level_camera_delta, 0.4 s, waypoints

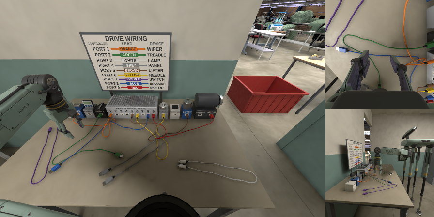R -433 442 367, 1 100 -2, 35 1 94, 56. Base. Head 0 40. Camera 543, 0 64 77, 100 0 0

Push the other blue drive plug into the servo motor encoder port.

R486500462499419502500 B500500500
